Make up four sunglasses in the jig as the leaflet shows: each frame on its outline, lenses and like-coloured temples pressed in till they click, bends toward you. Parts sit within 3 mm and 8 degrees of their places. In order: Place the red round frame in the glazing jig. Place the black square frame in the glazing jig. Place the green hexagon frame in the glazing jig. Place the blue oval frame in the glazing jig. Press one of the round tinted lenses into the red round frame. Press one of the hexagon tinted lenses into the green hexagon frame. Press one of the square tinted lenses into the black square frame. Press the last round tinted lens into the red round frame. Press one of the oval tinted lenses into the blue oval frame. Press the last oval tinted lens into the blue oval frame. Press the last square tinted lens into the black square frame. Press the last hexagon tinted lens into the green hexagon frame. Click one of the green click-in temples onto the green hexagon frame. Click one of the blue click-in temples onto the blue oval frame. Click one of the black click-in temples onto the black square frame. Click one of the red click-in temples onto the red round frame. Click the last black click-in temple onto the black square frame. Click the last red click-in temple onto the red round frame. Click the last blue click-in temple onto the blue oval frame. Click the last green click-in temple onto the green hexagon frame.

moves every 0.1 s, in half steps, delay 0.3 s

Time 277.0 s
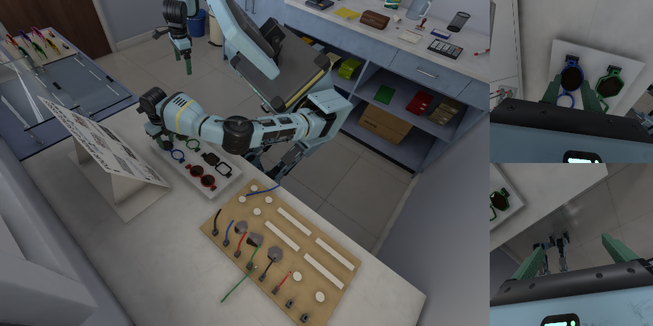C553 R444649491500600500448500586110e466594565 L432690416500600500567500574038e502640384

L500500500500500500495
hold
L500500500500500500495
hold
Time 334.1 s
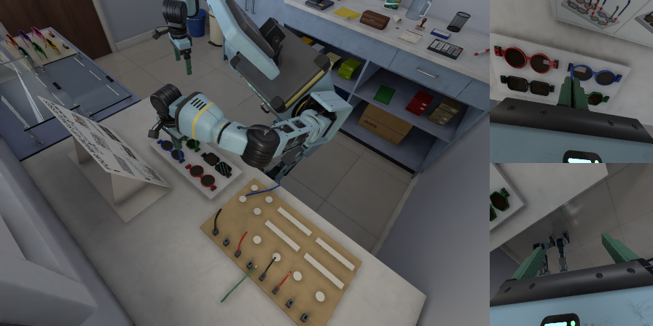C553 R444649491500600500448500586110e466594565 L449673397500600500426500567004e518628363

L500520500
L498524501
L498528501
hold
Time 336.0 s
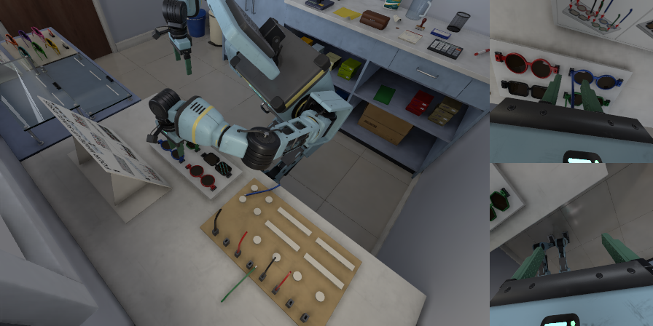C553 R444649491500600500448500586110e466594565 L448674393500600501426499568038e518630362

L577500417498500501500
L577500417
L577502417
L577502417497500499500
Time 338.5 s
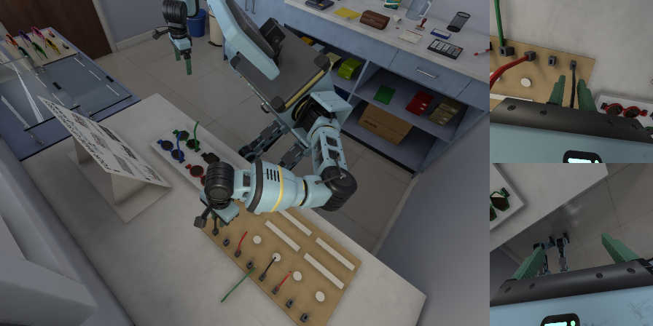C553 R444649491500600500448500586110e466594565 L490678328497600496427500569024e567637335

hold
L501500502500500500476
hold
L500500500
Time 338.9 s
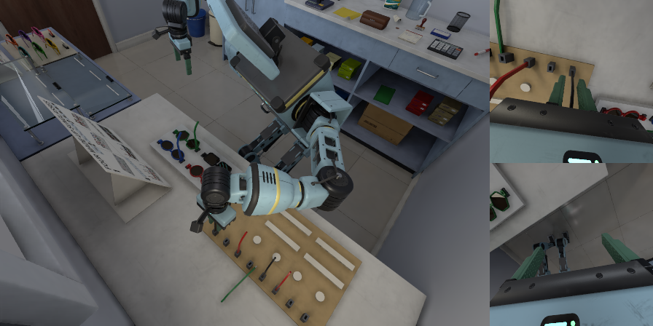C553 R444649491500600500448500586110e466594565 L487679325497600496427500569024e565637335

hold
hold
hold
hold
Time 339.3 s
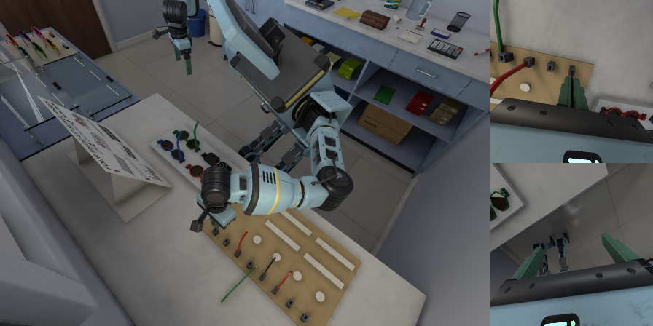C553 R444649491500600500448500586110e466594565 L487679325497600496428500569004e565637335

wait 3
L502482499
L503460501
L501442509
L499440524
L491462554e490478507
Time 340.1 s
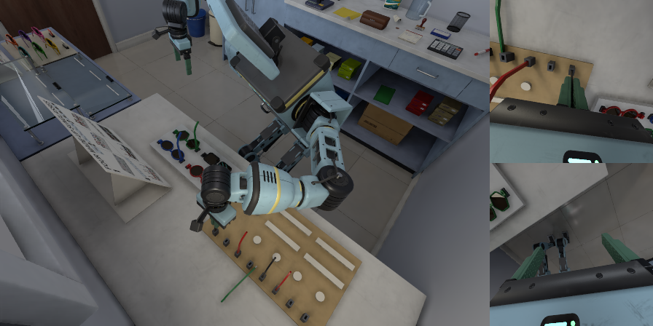C553 R444649491500600500448500586110e466594565 L488676325497600497427500569004e565637335

L484486583502500499500e483482507
L480498600e474486508
L479502605503500498500
L479504608
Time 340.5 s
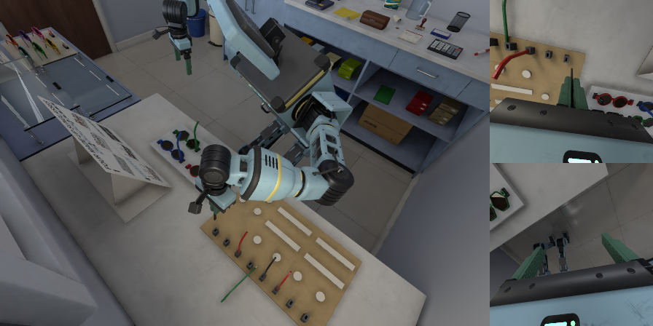C553 R444649491500600500448500586110e466594565 L487667332497600496427500569004e563632337

L479504608502498499500
L477504607502498499500
L477502607503500498500e448484523
L479502608503500498500e448478527
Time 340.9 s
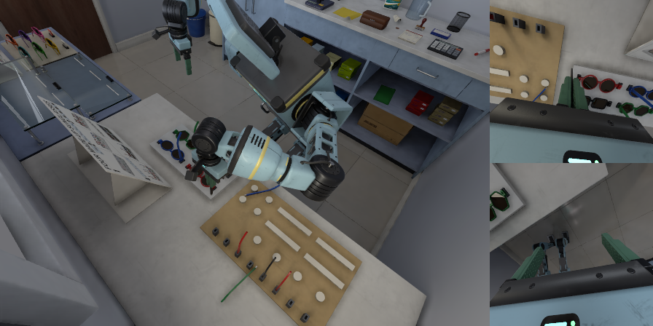C553 R444649491500600500448500586110e466594565 L482667357498600497427500569004e557630339

L479502605
L479504605502498499500
L479502605
L481504594502500499500
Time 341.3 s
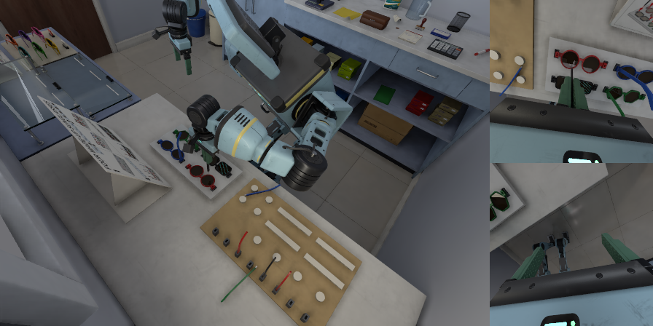C553 R444649491500600500448500586110e466594565 L477667381499600499427500568004e546626344

L485508578502500499500
L489516548
L496520522
L499514506
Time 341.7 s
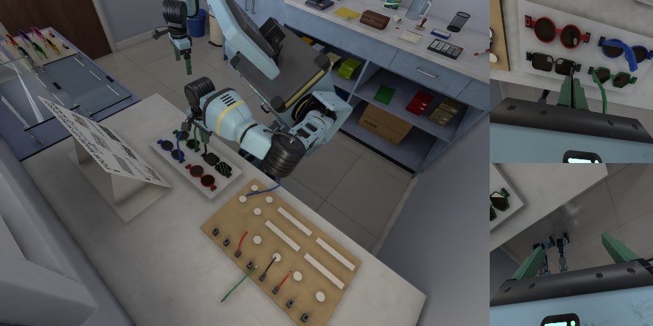C553 R444649491500600500448500586110e466594565 L473668403500600499426501568004e532623352

L500506500
hold
hold
hold
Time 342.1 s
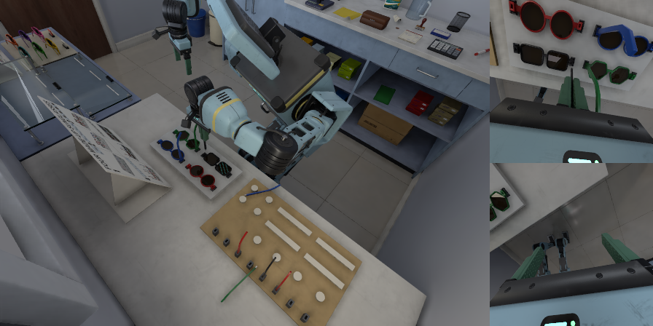C553 R444649491500600500448500586110e466594565 L472672408500600500426500567004e528624355

L491498487
L482498476
L474500469
L473502467
L483510478
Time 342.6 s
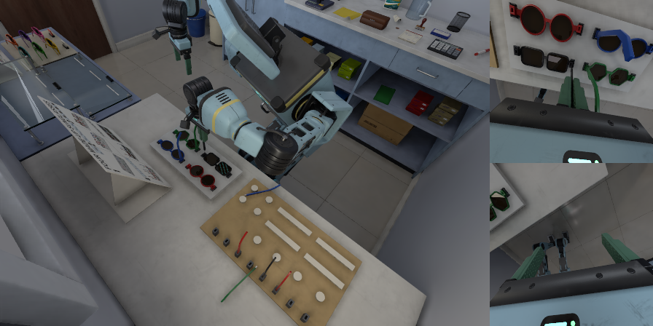C553 R444649491500600500448500586110e466594565 L471671406500600500426500567004e528625355

L492518488
L497520495
L500518500
L500510500
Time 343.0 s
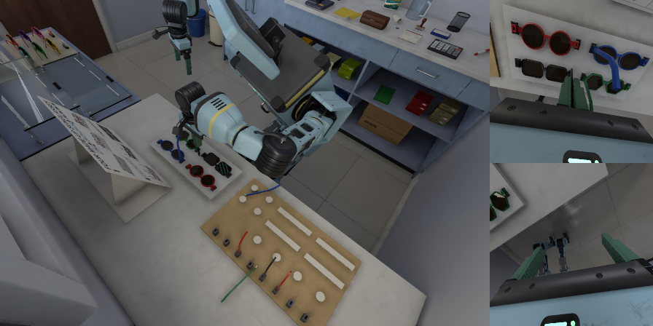C553 R444649491500600500448500586110e466594565 L466673401500600500426500567004e528626355

hold
L500500500
hold
L500502500
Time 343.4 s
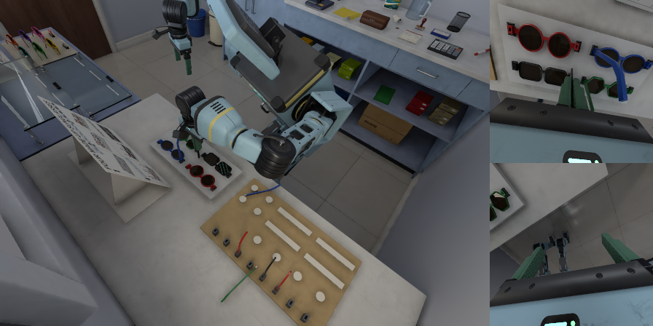C553 R444649491500600500448500586110e466594565 L466676400500600500426500567004e528628354

L500506500
L500512500
hold
L500510500
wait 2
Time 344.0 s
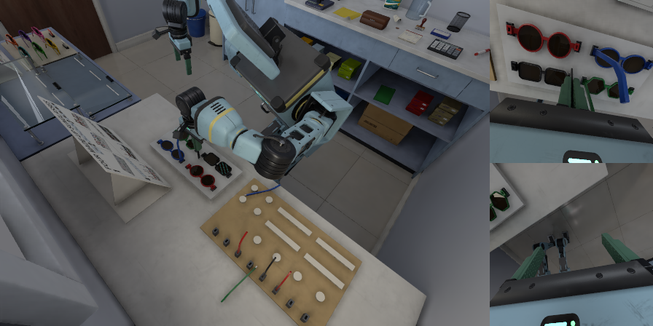C553 R444649491500600500448500586110e466594565 L466676400500600500426500567004e528629354

L500496500e503492501
L501482502e502486503
L508474509502500499500e506486501
L518478517e506486501
L522488519502500499500
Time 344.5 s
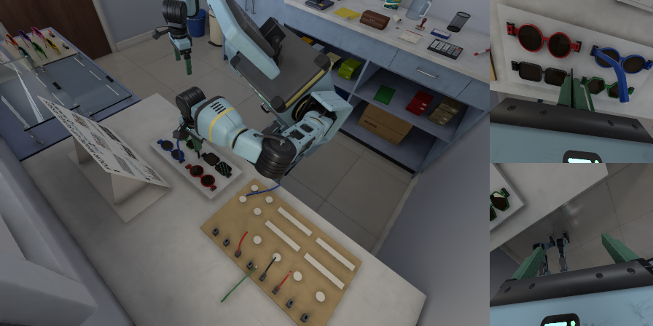C553 R444649491500600500448500586110e466594565 L466676400500600500426500567004e528628354

L519496518
L509500511502500499500
L502504503
L500508500
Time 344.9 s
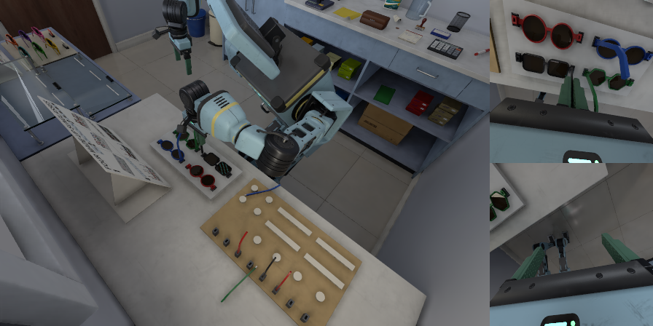C553 R444649491500600500448500586110e466594565 L470672404501600501426500567004e529625354

L500512500
L500514500
L500516500
L500518500
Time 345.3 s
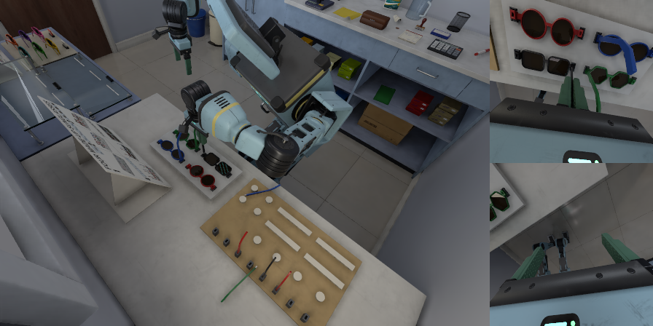C553 R444649491500600500448500586110e466594565 L471673404501600502426500567004e529626354

L500518500
L500524500
L500526500
hold
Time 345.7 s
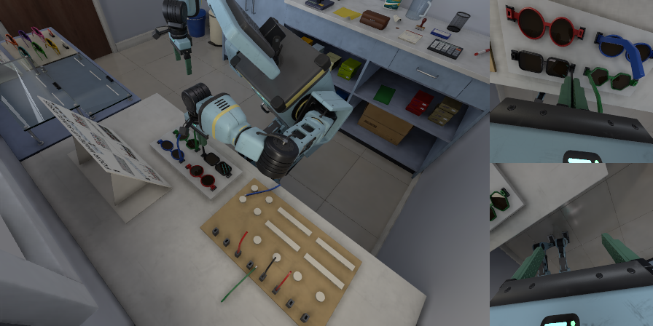C553 R444649491500600500448500586110e466594565 L471675405501600501426499567004e529627354

hold
L502520499
L500512500
L500506500
L500502500502500499520
L501502502
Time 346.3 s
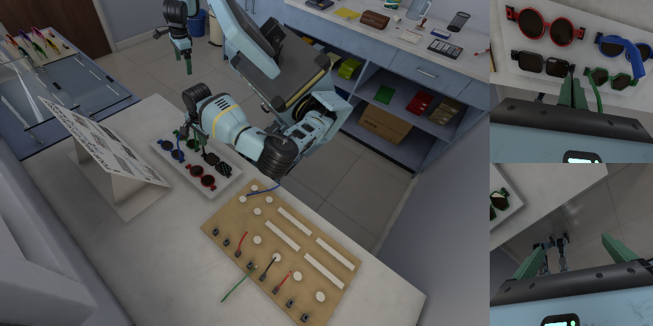C553 R444649491500600500448500586110e466594565 L471675405500600501426500567004e529627354

hold
hold
L499498496500500500514
L498496482
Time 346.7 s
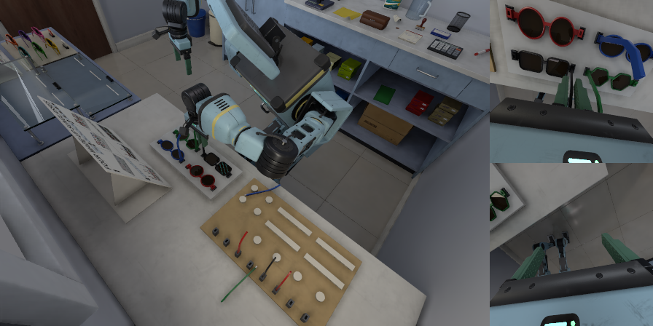C553 R444649491500600500448500586110e466594565 L471675405501600502426500567019e529627354

L497494463
L504494435
L516494412499500503500
L533496406
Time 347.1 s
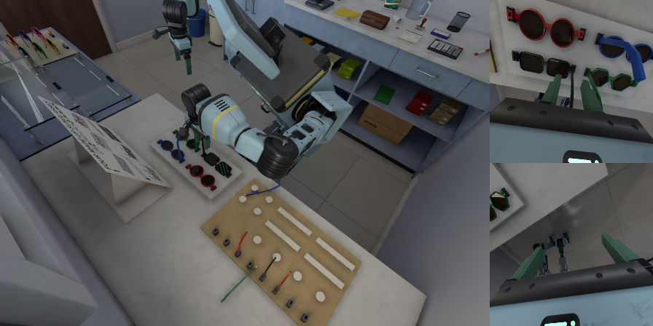C553 R444649491500600500448500586110e466594565 L470675403501600502426500567038e529627353

L547498408498500501500e578506458
L554500411496500501500e578508462
L555500410e579512467
L555500410498500501500e578514472
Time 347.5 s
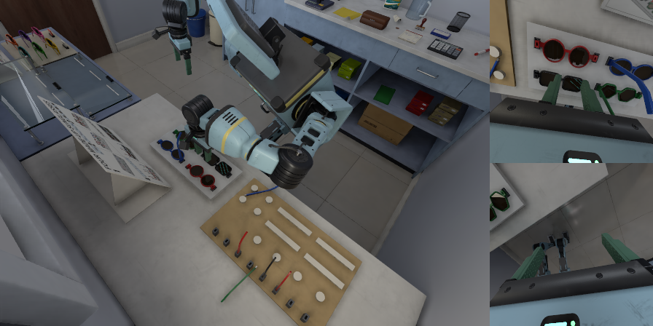C553 R444649491500600500448500586110e466594565 L474674386500600501426499567038e540629346

L556500412e583514476
L556500412498500501500
L555500410
L555500410498500501500
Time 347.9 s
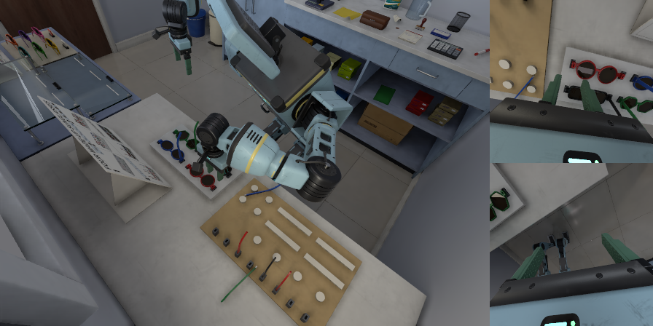C553 R444649491500600500448500586110e466594565 L486674366499600499426499567038e558632338

L555502413497500502500
L555502413
L555500413e556510501
L551500418498500501500e547508502
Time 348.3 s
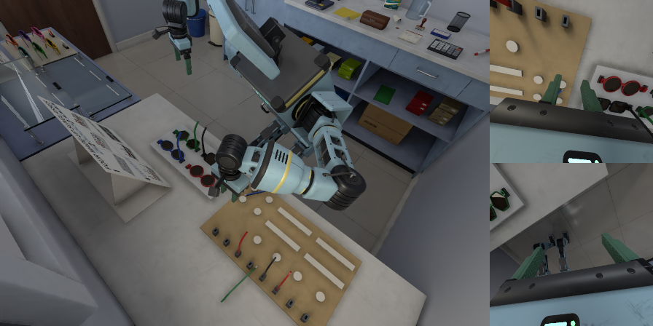C553 R444649491500600500448500586110e466594565 L498674346497600499426499567038e574636335

L543500428e538506503
L532500447e526508502
L520500469e513506501
L508500487
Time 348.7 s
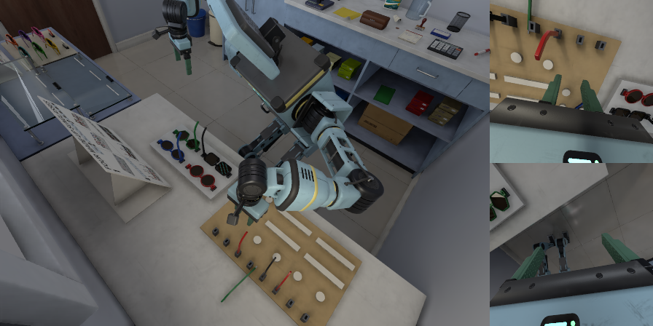C553 R444649491500600500448500586110e466594565 L510674327496600497426499567038e587639335

hold
hold
L500500500
hold
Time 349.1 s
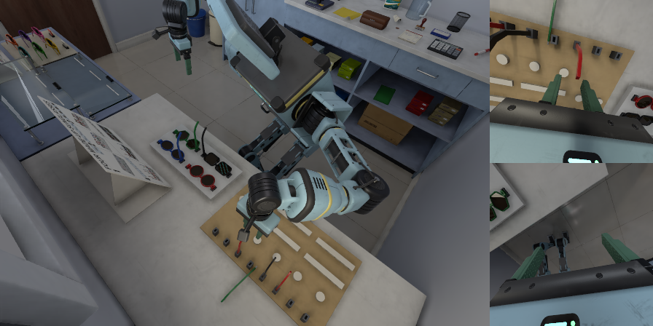C553 R444649491500600500448500586110e466594565 L515674319496600497426499567038e590640335

hold
L489506488498500501486
L479510476
L473514470
L469514468497500499500
L474514472
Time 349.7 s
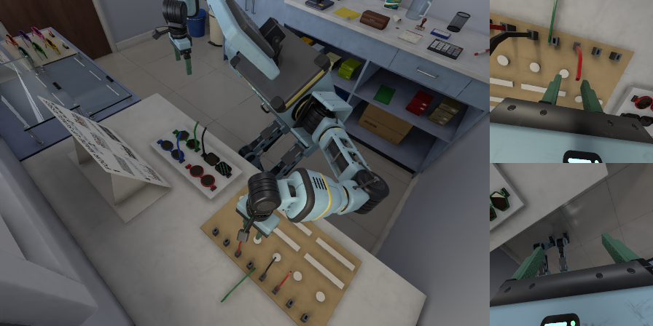C553 R444649491500600500448500586110e466594565 L514674318496600496426500567034e590640335

L480510477
L485508481
L486508486
L492504491
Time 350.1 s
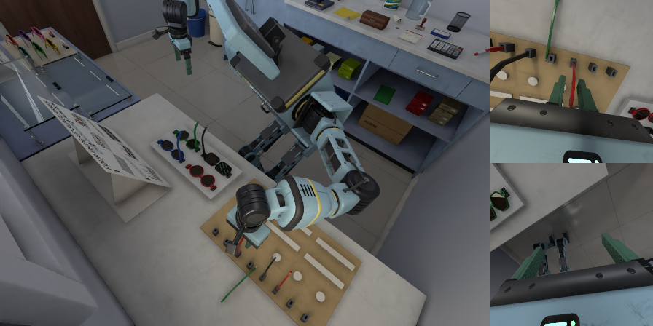C553 R444649491500600500448500586110e466594565 L509677312496600495426501567024e583640334

L498500497500500500500
hold
L500500500500500500476
hold
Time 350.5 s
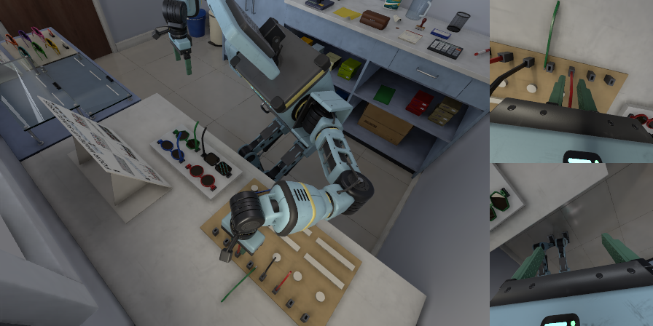C553 R444649491500600500448500586110e466594565 L505679308496600495426501567024e580640334

hold
hold
hold
hold
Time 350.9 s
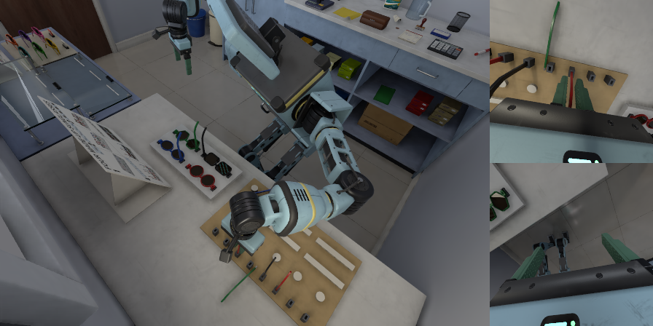C553 R444649491500600500448500586110e466594565 L505679308496600495426501567008e579640334

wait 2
L501480502
L502460503
L498444511
L492442524e486470504
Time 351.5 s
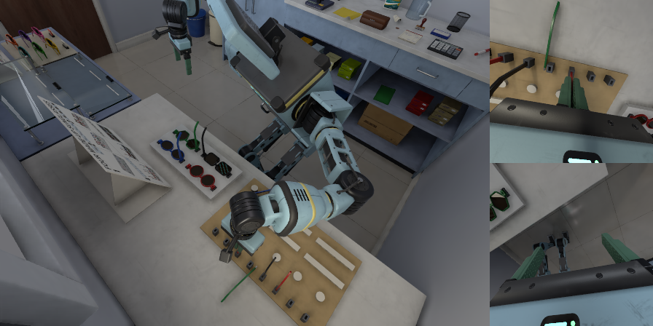C553 R444649491500600500448500586110e466594565 L505679308496600495426501567004e579640334

L474460551
L459486576502500499500
L449500589
L447502593502500499500
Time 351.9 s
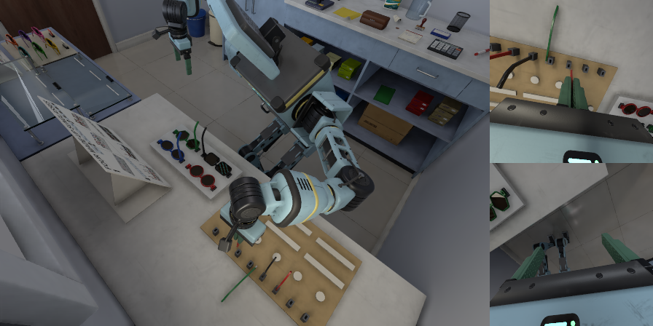C553 R444649491500600500448500586110e466594565 L504667312496600495426501567004e578635335

L446504596502500499500
L445504594502500499500e447482511
L444502596503500498500
L445502597
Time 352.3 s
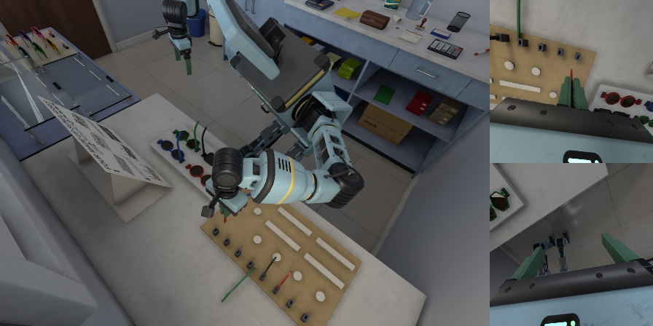C553 R444649491500600500448500586110e466594565 L493666332497600496426501567004e570633335

L446504596
L445504594502500499500
L445502594
L446502596502500499500
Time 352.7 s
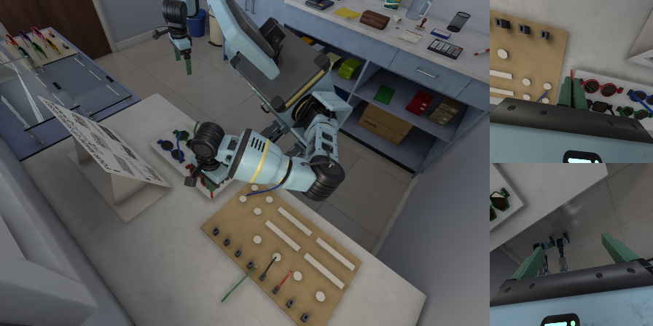C553 R444649491500600500448500586110e466594565 L481667353499600497426501567004e557630339

L446502596e431484541
L447504593502500499500
L451504586
L459508571
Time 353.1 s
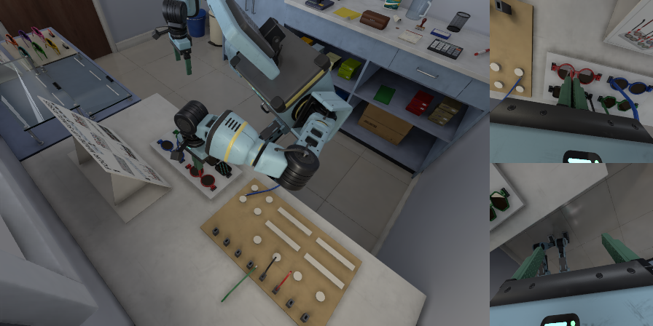C553 R444649491500600500448500586110e466594565 L469668375500600498426501567004e541628345

L474516544
L489522519
L496516505
hold
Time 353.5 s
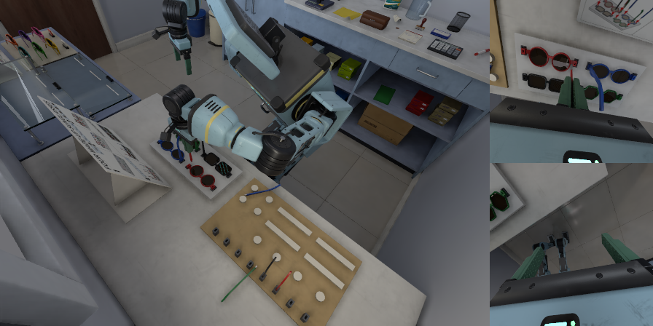C553 R444649491500600500448500586110e466594565 L459669392500600499426501567004e527626355

hold
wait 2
L498500489503502501500
L493500483
L492502481
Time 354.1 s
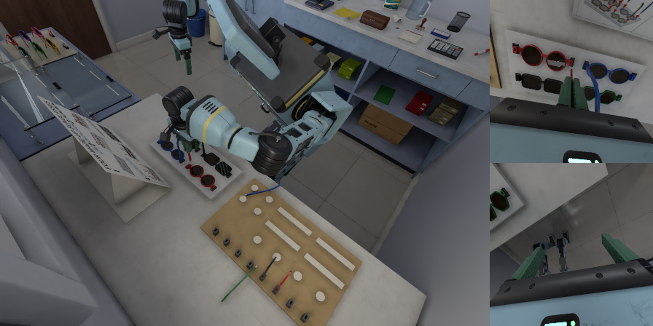C553 R444649491500600500448500586110e466594565 L458672393500600499426501567004e525627356

L494504487
L498508494
L499512498
L500514500501500502500
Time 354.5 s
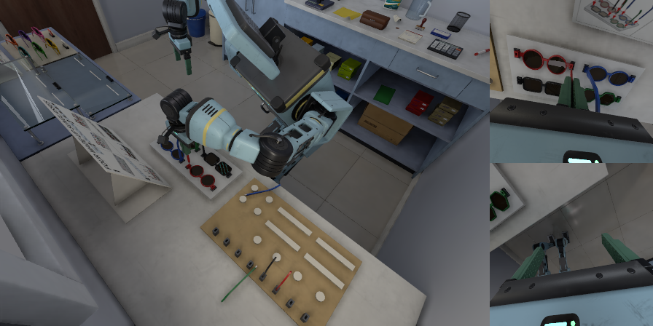C553 R444649491500600500448500586110e466594565 L457672391500600500426500568004e526628356

L500518500
L500524500
L501522502
L501524502
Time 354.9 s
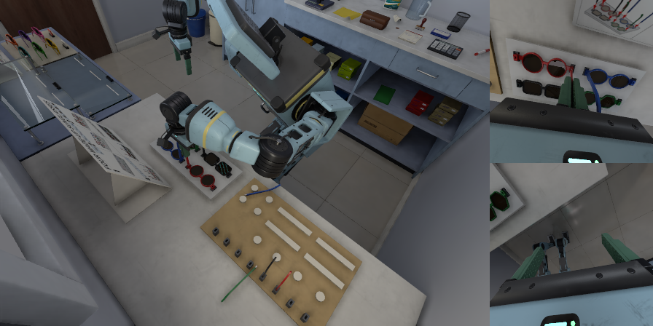C553 R444649491500600500448500586110e466594565 L457674389499600500426499568004e526629355

L501528502
hold
hold
L500520500
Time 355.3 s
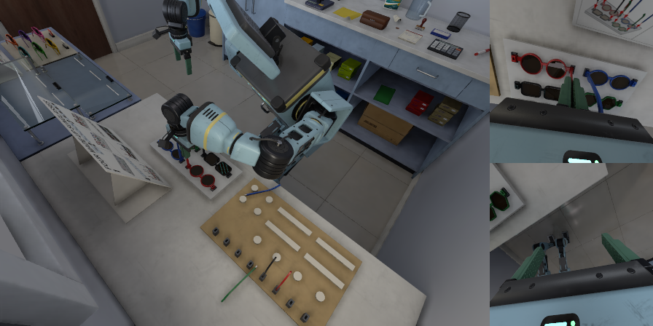C553 R444649491500600500448500586110e466594565 L457675389498600500426499568004e526630355

L500514500
L503508501
L503504501502500499520
L503502501
hold
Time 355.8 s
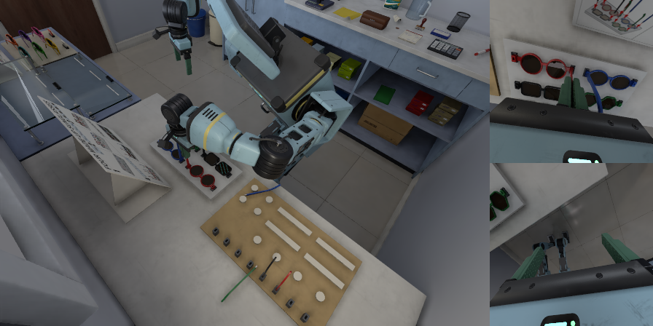C553 R444649491500600500448500586110e466594565 L457675389499600500426499568004e526630355

hold
L498498497500500500514
L494496480
L497494459
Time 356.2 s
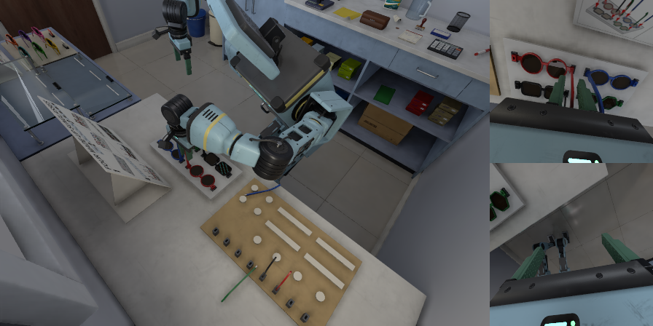C553 R444649491500600500448500586110e466594565 L457676389499600501426499568024e526630354

L519496435
L544496418e559498458
L565498413498500501500
L575498418
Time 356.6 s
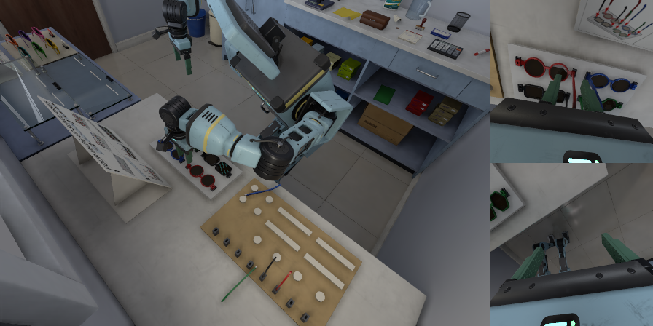C553 R444649491500600500448500586110e466594565 L456675386499600501427499568038e527630354

L579500421
L578500419
L578500419
L579500421
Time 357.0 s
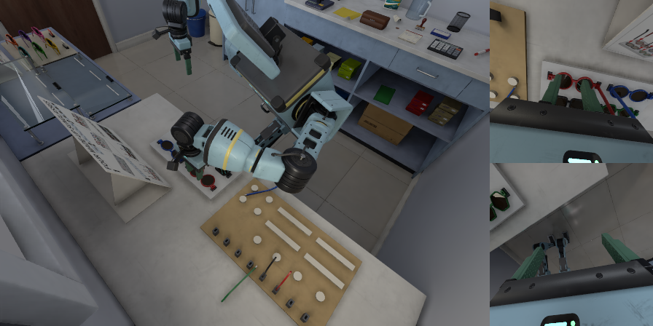C553 R444649491500600500448500586110e466594565 L469674367498600500426499568038e543631343

L579500421e584512482
L579502421e583510488
L579500421e579510493
L578500419497500499500
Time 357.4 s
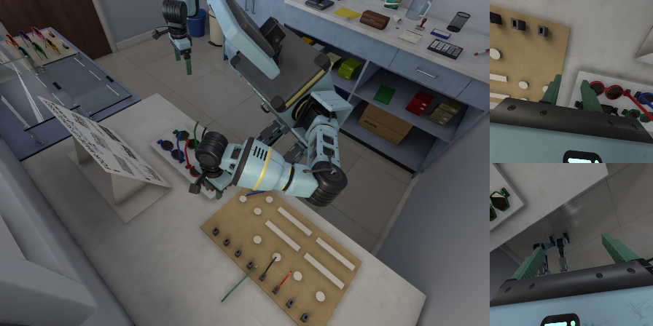C553 R444649491500600500448500586110e466594565 L487674349498600500427499568038e563635336

L578502419
L579500421
L579500421500500500500
L578500422
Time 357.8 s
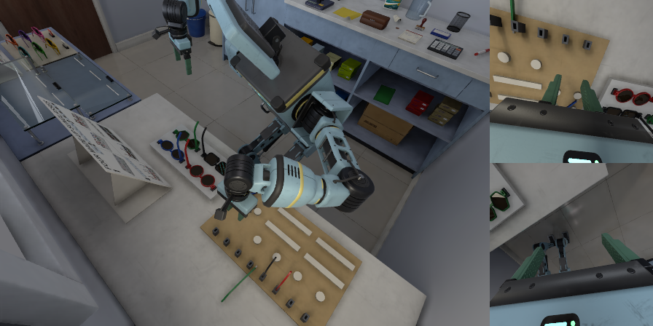C553 R444649491500600500448500586110e466594565 L504674331498600499427499568038e580637334

L573500425
L564500433498500501500
L549502451
L530500470
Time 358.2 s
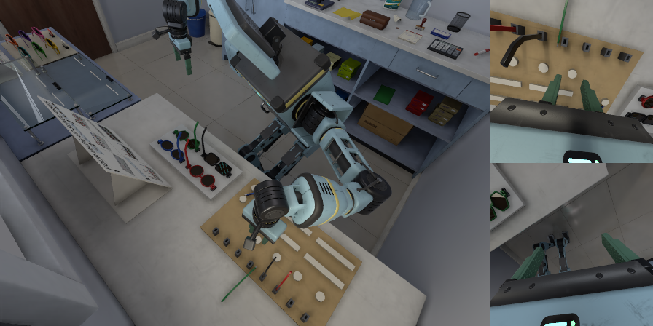C553 R444649491500600500448500586110e466594565 L522674313498600499427499568038e594641335

L513500487
L504500495
hold
hold
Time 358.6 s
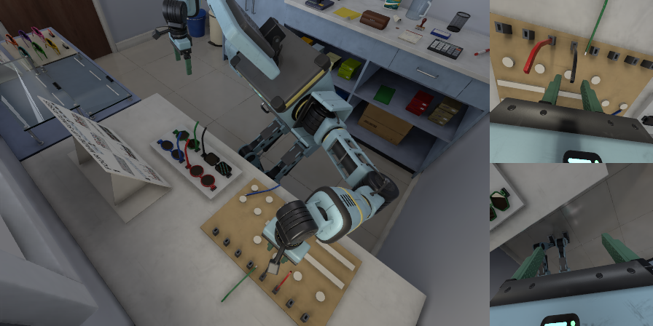C553 R444649491500600500448500586110e466594565 L532674302497600498427499568038e599643336

L498500501
hold
hold
hold
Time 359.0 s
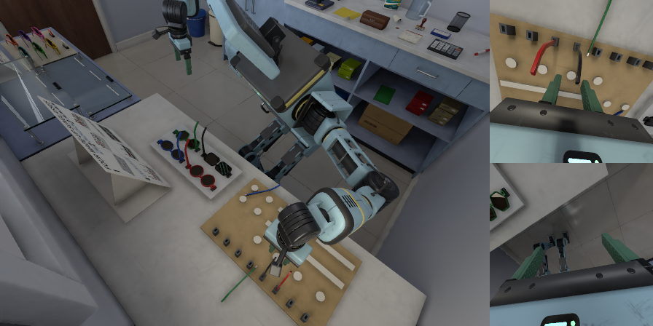C553 R444649491500600500448500586110e466594565 L533674301498600498427500568038e600643336

L491504489500500500486
L480508477498500501500
L474512472e473492496
L472514473498500501500e473488496
L476510475
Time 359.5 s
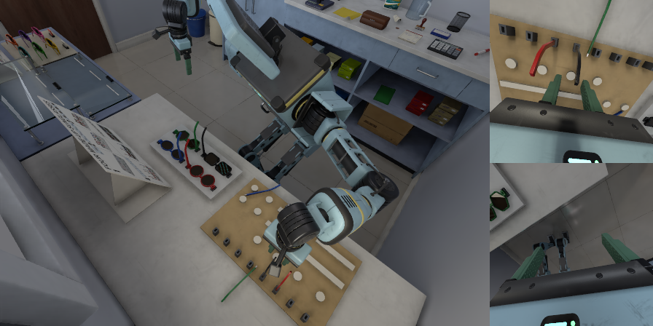C553 R444649491500600500448500586110e466594565 L532674300497600498427500568034e599643336

L481510479
L483510482
L487508484
hold
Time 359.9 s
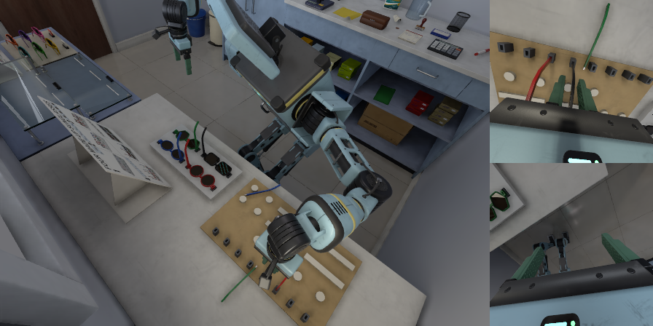C553 R444649491500600500448500586110e466594565 L527677294497600497427500568024e592641335

L499500498
L500500500498500501476
hold
hold
